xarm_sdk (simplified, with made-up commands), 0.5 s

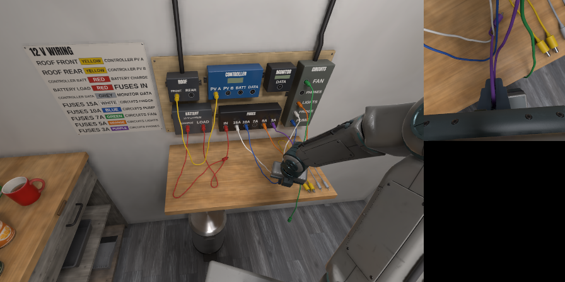R 496 17 951, 30 -1 -95, -6 -100 0, 4. Base. Head 15 43. Camera 4 171 1577, 71 18 -68, 25 -97 0
arm.set_servo_cartesian([496.4, 16.6, 951.5, -179.8, -17.4, -3.3])
arm.set_gripper_position(29)
base.move(0.0, 0.0, 0.0)
head.move(14.5, 43.0)

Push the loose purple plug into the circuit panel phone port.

arm.set_servo_cartesian([524.5, 14.6, 1034.6, -179.8, -17.5, -3.3])
arm.set_gripper_position(0)
